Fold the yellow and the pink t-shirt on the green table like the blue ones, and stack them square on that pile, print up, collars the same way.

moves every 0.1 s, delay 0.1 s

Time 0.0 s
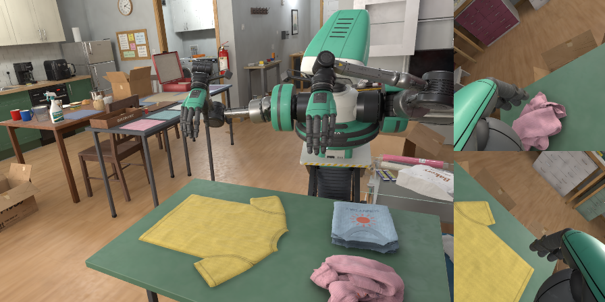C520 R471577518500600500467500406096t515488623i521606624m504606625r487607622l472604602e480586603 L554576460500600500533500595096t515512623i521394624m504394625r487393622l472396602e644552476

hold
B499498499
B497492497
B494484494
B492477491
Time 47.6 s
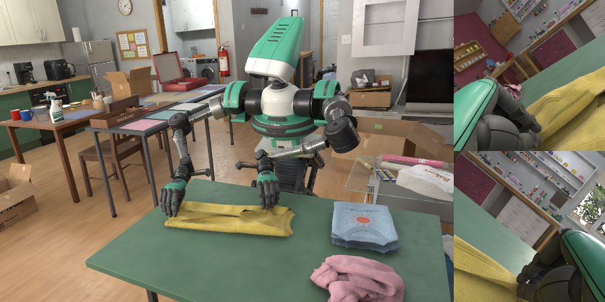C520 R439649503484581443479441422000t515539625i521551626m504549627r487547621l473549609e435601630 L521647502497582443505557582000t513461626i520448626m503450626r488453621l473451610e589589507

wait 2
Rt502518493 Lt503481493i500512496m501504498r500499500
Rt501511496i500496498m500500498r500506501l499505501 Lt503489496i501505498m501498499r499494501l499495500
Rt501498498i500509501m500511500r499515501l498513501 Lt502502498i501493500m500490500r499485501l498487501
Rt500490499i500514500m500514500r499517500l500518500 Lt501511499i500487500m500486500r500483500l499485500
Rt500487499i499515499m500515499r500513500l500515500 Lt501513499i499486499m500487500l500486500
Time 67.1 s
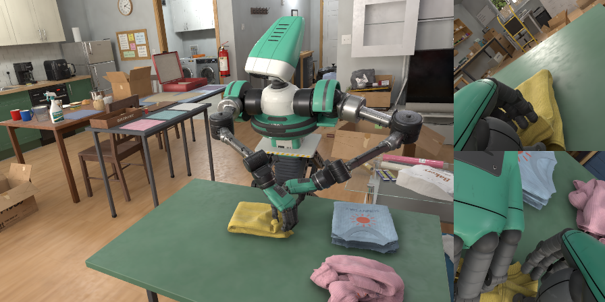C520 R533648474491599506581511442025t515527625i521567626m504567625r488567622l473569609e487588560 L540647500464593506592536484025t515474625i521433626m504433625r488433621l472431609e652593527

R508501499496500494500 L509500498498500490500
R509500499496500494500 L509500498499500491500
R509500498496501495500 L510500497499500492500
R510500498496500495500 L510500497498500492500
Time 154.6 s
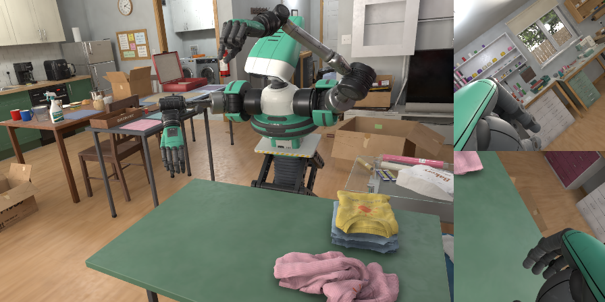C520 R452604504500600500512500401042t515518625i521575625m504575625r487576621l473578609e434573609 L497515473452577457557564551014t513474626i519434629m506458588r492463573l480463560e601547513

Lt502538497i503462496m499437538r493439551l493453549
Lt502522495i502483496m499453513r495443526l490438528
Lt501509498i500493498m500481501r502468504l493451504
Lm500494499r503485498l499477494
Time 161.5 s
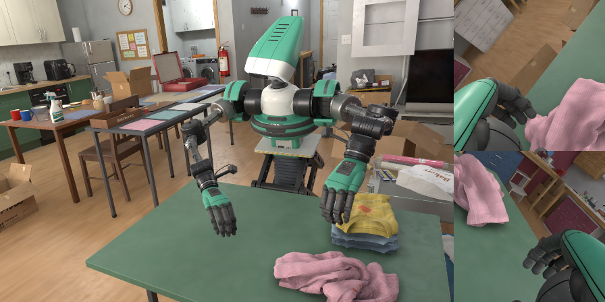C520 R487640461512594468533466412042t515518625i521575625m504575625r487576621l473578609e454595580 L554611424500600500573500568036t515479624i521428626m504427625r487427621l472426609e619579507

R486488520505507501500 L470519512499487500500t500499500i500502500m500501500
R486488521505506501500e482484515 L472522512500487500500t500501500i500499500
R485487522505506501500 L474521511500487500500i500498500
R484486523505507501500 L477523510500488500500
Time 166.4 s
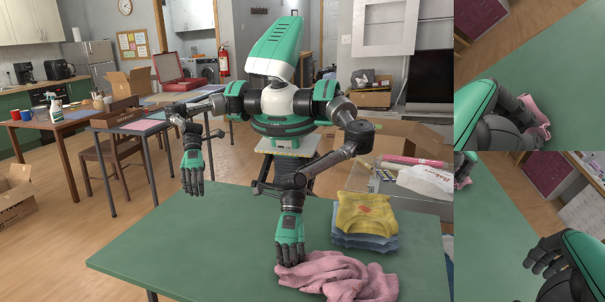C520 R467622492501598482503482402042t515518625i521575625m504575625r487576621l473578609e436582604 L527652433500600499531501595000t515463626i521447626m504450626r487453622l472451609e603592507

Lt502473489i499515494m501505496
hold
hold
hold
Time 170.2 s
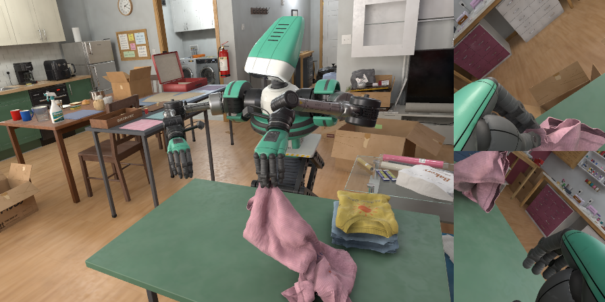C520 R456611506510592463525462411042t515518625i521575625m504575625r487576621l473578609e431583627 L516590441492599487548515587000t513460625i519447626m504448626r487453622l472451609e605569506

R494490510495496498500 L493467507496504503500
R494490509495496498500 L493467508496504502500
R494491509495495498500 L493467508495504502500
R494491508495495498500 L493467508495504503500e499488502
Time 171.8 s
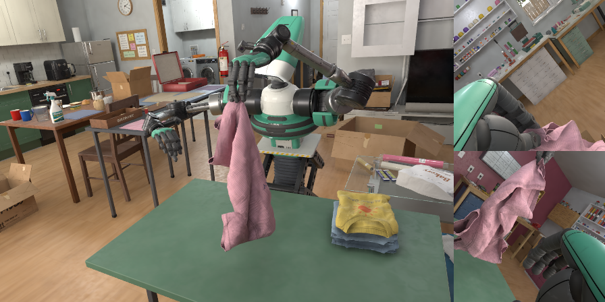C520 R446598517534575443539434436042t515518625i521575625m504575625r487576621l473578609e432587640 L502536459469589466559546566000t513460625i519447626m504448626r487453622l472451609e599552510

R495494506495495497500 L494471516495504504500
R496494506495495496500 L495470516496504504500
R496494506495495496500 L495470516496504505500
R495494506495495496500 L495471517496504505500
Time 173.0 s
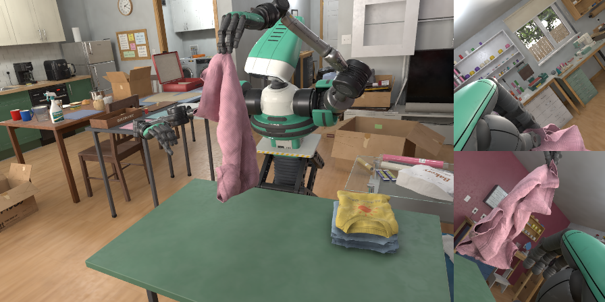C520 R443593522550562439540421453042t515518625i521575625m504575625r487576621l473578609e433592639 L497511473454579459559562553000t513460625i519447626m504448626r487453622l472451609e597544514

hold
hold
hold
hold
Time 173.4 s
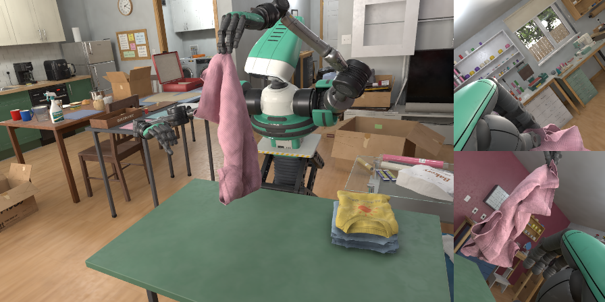C520 R443593522550562440540421453042t515518625i521575625m504575625r487576621l473578609e433592638 L497511473454579459559562553000t513460625i519447626m504448626r487453622l472451609e597544514

hold
hold
hold
hold
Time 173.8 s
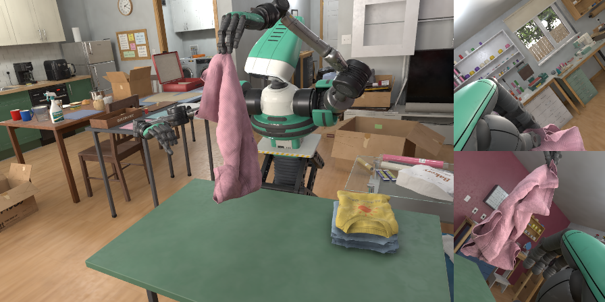C520 R443592522550562440540421453042t515518625i521575625m504575625r487576621l473578609e433592638 L497511473454579459559562553000t513460625i519447626m504448626r487453622l472451609e597544514

hold
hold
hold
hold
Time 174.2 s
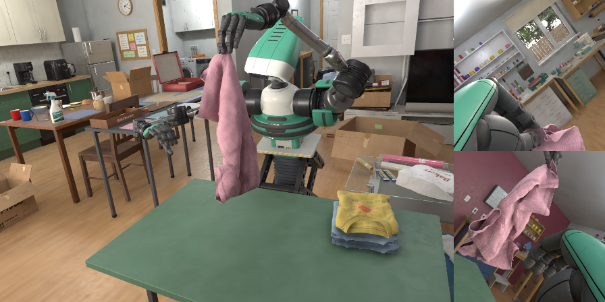C520 R443593522550562440540421453042t515518625i521575625m504575625r487576621l473578609e433592638 L497511473454579459559562553000t513460625i519447626m504448626r487453622l472451609e597544514

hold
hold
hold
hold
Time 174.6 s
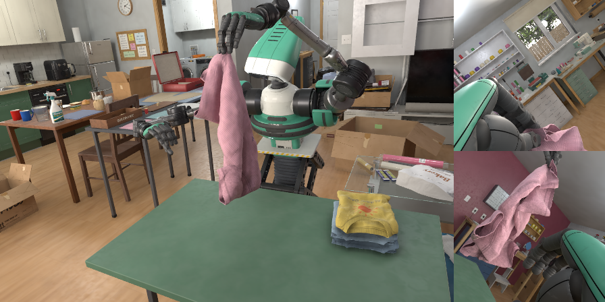C520 R443593522550562440540421453042t515518625i521575625m504575625r487576621l473578609e433592638 L497511473454579459559562553000t513460625i519447626m504448626r487453622l472451609e597544514

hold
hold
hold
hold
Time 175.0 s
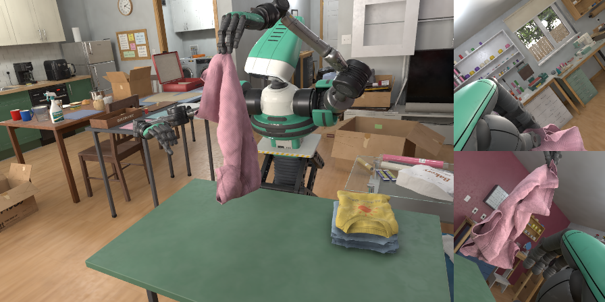C520 R443593522550562440540421453042t515518625i521575625m504575625r487576621l473578609e433592638 L497511473454579459559562553000t513460625i519447626m504448626r487453622l472451609e597544514

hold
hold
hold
R502498501502502499500t500496500i500504500m500504500r500504500l500504500 L502502502500502499500
R503496502505503498500t500491500i500510500m500510500r500509500l500509500 L504505503501504498500
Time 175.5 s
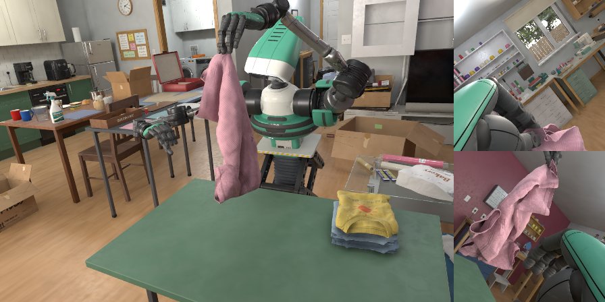C520 R443592522550562440539421453042t515518625i521575625m504575625r487576621l473578609e433592639 L497511474454579459559562552000t513460625i519447626m504448626r487453622l472451609e598545514

R505494503508504498500t500490500i500510500m500510500r500510500l501506500e500496506 L507508504502506497500
R506493503509505498500l501503500e501498507 L507509505502508497500
R507492503510505498500l500503500e501498508 L507509505502509497500
R507492503510505498500 L508509505502509497500
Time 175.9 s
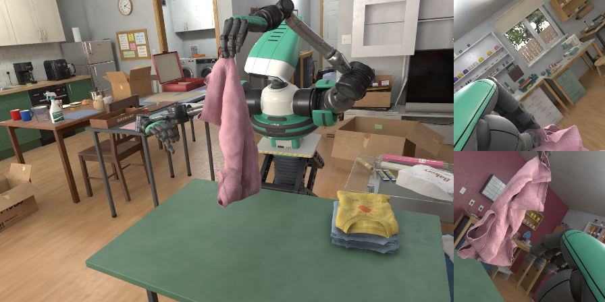C520 R445590523549567444533426441061t515509625i521585625m504585625r487586621l473585610e433590642 L500514475453581465566558548000t513460625i519447626m504448626r487453622l472451609e601547512

R507492502510505498500 L507510505502508497500
R507491501510506498500 L507509505502508497500
R507491501510506498500l500501500 L507510505503508497500
R507492500509505497500l500499500 L507509504502508497500
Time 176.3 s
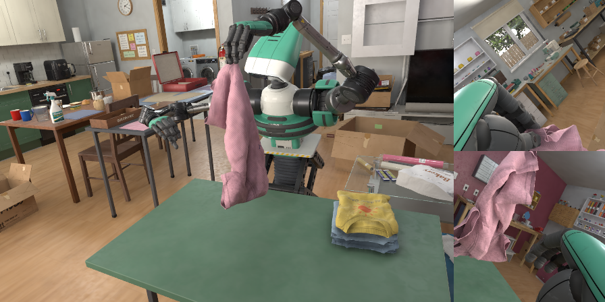C520 R448587524547573451526435428062t515508625i521585625m504585625r487586621l473588609e432587644 L502519478454585474574553541000t513460625i519447626m504448626r487453622l472451609e603551511

R507492499509505496500l500499500 L506508504502508497500
R506492498509505495500 L506508504502508497500
R506492498508505494500l500501500 L506508505501507497500
R507492499507505493500l500501500 L506509505501506497500
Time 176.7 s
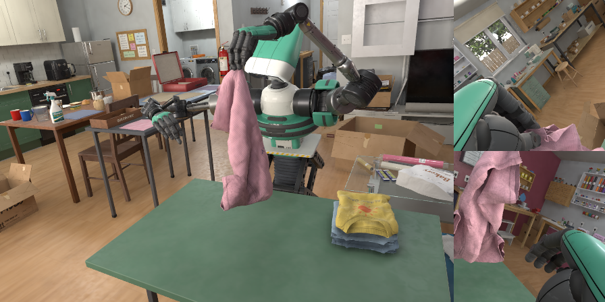C520 R450584524548576457516444419063t515508625i521585625m504585625r487586621l473584611e432585643 L505523480455587481581549533000t513460625i519447626m504448626r487453622l472451609e605553510

R507492499507505493500 L505508504501506497500
R507492498507505493500l499502499 L506507504501506497500e505502500
R508492497507505492500 L505508504501506497500
R508491498506506492500l500502499 L505508504501506498500
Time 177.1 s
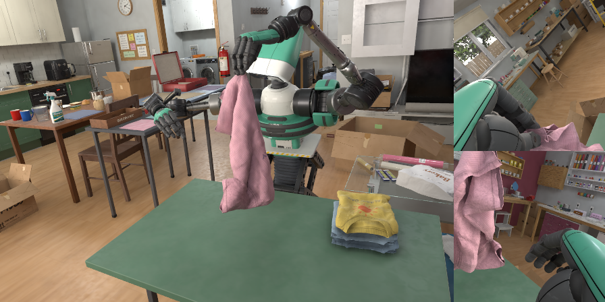C520 R454581523553575461504452412063t515508625i521585625m504585625r487586621l473585610e432584641 L508527482457589486585545526000t513460625i519447626m504448626r487453622l472451609e607555509

R508491498506506493500l500501499 L505508504501506498500
R507491498507505493500l500501500 L505507504501505497500
R508491497507505492500l500501500 L505507504501505497500
R509491497507505492500 L505508503501506497500
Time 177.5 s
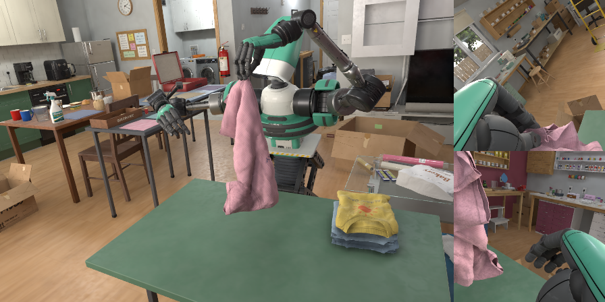C520 R457577522558572464491461408063t515508625i521585625m504585625r487586621l474583611e432582640 L510530483459591491589542520000t513460625i519447626m504448626r487453622l472451609e607557509

R510491497507505493500l500502499 L505508503501506497500
R509492497507505493500l499502499 L504506503501506498500
R507493498505504494500l499504499 L503504503500505498500
R505495499503503496500l500501500 L502503502
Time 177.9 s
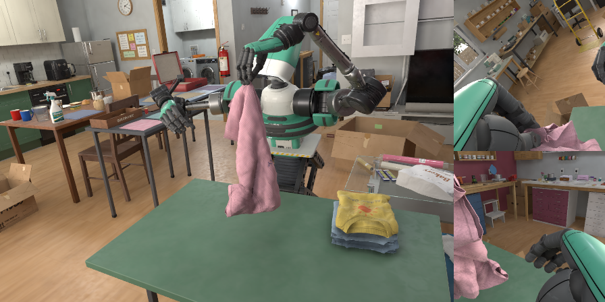C520 R461573520564569466481472406063t515508625i521585625m504585625r487586621l474583611e431581637 L512534485462592495591538512000t513460625i519447626m504448626r487453622l472451609e607558508

R502497500l500501499 L501502501500501499500
Rl499502499 L500500501
Rl499502499
Rl500501500
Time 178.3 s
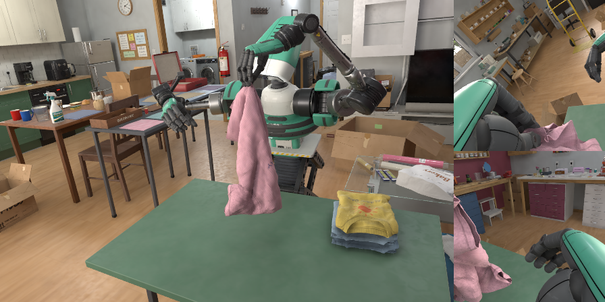C520 R462572520565568466478474406063t515508625i521585625m504585625r487586621l474583611e431581637 L512534485463593495592537511000t513460625i519447626m504448626r487453622l472451609e607558508

hold
hold
Rl499502499
Rl499502499
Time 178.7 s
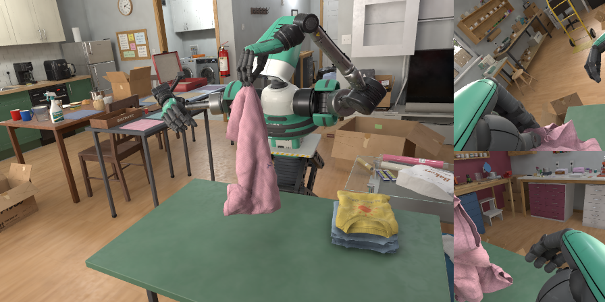C520 R462572520565568466478474406063t515508625i521585625m504585625r487586621l474583611e431581637 L512534485463593495592537511000t513460625i519447626m504448626r487453622l472451609e607558508

hold
Rl500501499
hold
Rl500503499
Rl499506499
hold
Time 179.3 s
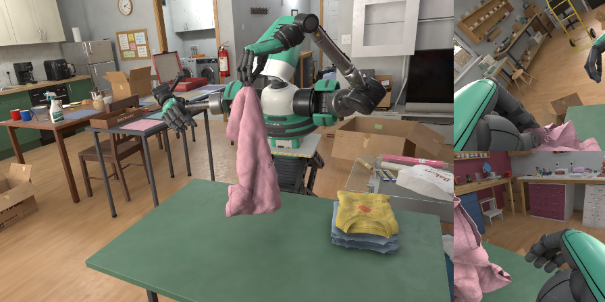C520 R462572520565568466478474406063t515508625i521585625m504585625r487586621l474580611e431581637 L512534485463593495592537511000t513460625i519447626m504448626r487453622l472451609e607558508

Rl499502499
Rl499502499
hold
Rl499506498
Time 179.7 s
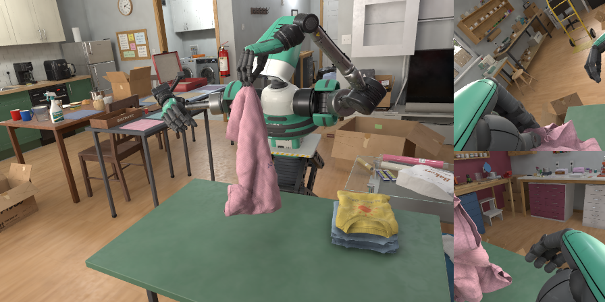C520 R462572520565568466478474406063t515508625i521585625m504585625r487586621l474583611e431581637 L512534485463593495592537511000t513460625i519447626m504448626r487453622l472451609e607558508

hold
Rt500501500i500498500m500498500r500498500l499507498
R501497493502499498500t500505500i500495500m500495500r500495500l499500499
R503494484504498495500i500495500r500495500l499496499
R504493475506498493500t500505500i500495500m500495500r500495500e500498466
R506492470507497492500t500504500i500496500m500496500r500496500e502496460
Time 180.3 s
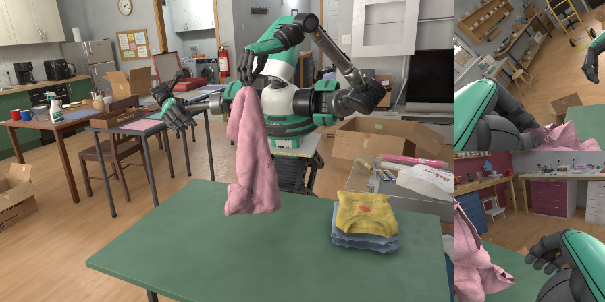C520 R463571516569566470479478405054t515512625i521581625m504581625r487582621l473581611e431581628 L512534485463593495592537511000t513460625i519447626m504448626r487453622l472451609e607558508

R507492470508497491500t500502500i500499500m500499500
R508493471508497490500t500507500i500496500m500498500
R510494474508497490500t500500499i500499500m499500500
R511496476508496490500t500506500i500496500m500497500
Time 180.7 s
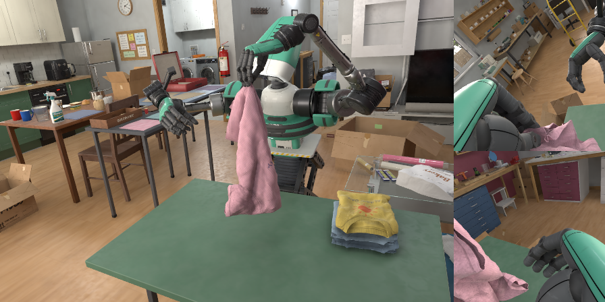C520 R466568503579559481482493402046t515517625i521577625m504578625r487579621l473580609e434580611 L512534485463593495592537511000t513460625i519447626m504448626r487453622l472451609e607558508

R512498479508497491500t500499500i500501500m500499500
R513499481508497490500t500499500m501500500
R515499484507497490500m500501500
R516499486507497491500
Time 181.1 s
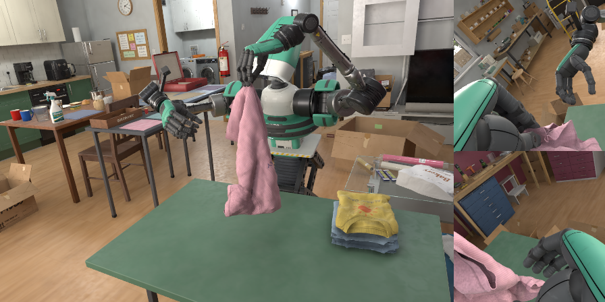C520 R471567495587548492487507401045t515517624i521577625m504577625r487578621l473580609e438579598 L512534485463593495592537511000t513460625i519447626m504448626r487453622l472451609e607558508

R517500489507497492500
R518501491505498494500
R519503494503499496500
R521504496e502502498
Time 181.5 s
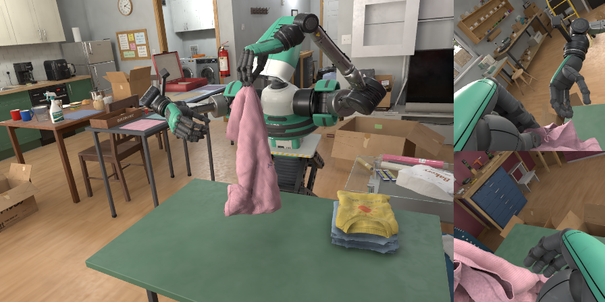C520 R479567490592539499492517402047t515516624i521577625m504578625r487578621l473580609e442580592 L512534485463593495592537511000t513460625i519447626m504448626r487453622l472451609e607558508

R523507498e500501500
R523509500
R524512502
R525513503
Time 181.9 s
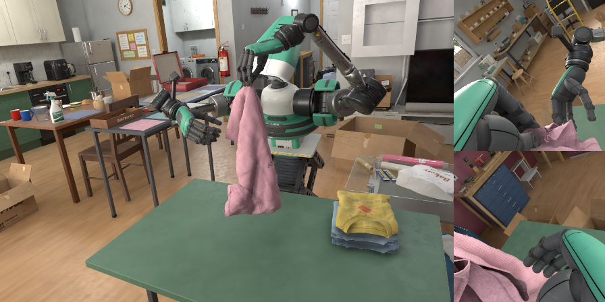C520 R489570490593538499492517402047t515516624i521577625m504578625r487578621l473580609e441581593 L512534485463593495592537511000t513460625i519447626m504448626r487453622l472451609e607558508

R521511504
R514507504
R507504503
hold
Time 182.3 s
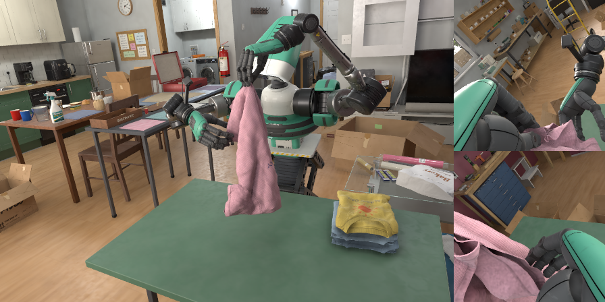C520 R497574491593538499492517402047t515516624i521577625m504578625r487578621l472580609e441583594 L512534485463593495592537511000t513460625i519447626m504448626r487453622l472451609e607558508

hold
hold
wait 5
Rt500504500i500496500m500496500r500496500l500497500
Rt500505500i500495500m500495500r500495500l500496500
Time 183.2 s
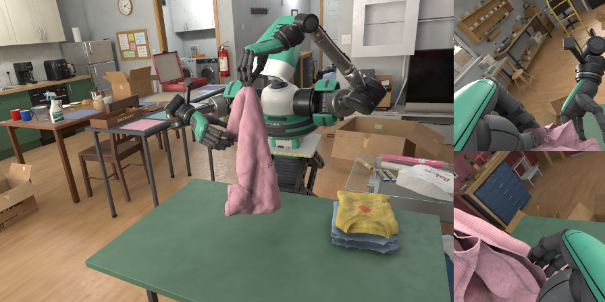C520 R497575491593538499492517402045t515516624i521577625m504577625r487578621l472580609e441584594 L512534485463593495592537511000t513460625i519447626m504448626r487453622l472451609e607558508

Ri500495500m500495500r500495500
Rt500504500i500495500m500495500r500495500l500496500
Rt500504500i500495500m500495500r500495500l500496500
Ri500495500m500495500r500495500l500496500
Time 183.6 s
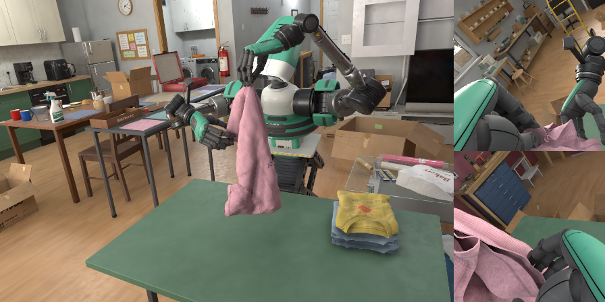C520 R497575491593538499492517402033t515522624i521570625m504570625r487571621l472574609e441584594 L512534485463593495592537511000t513460625i519447626m504448626r487453622l472451609e607558508

Rt500504500i500495500m500495500r500495500l500496500
Rt500504500i500495500m500495500r500495500l500495500
Rt500504500i500495500m500495500r500495500l500495500
Rt500504500i500495500m500495500r500495500l500495500
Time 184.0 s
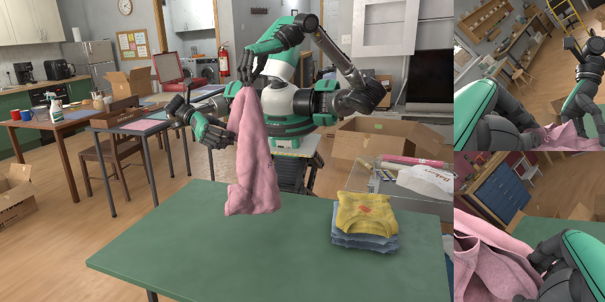C520 R497575491593538499492517402023t515526624i521564625m504564625r487565621l472569610e441584594 L512534485463593495592537511000t513460625i519447626m504448626r487453622l472451609e607558508

Rt500504500i500495500m500495500r500495500l500494500
Rt500504500i500495500m500495500r500495500l500494500
Rt500504500i500494500m500495500r500495500l500494500
Rt500504500i500494500m500495500r500495500l500494500
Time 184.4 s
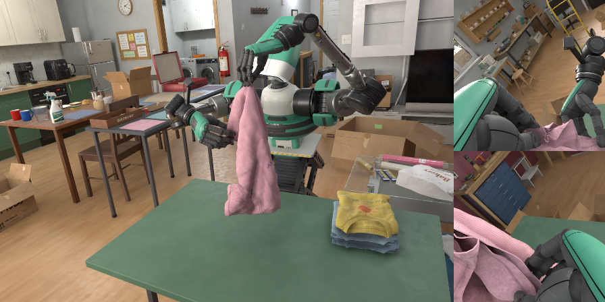C520 R497575491593538499492517402012t515531624i521558626m504558625r487559622l472562610e441584594 L512534485463593495592537511000t513460625i519447626m504448626r487453622l472451609e607558508

Rt500504500i500494500m500495500r500495500l500494500
Rt499505500i500494500m500495500r500495500l501494500
Rt499505500i500494499m500495500r500495500l501494500
Rt500505500i500494499m500495500r500495500l500494500
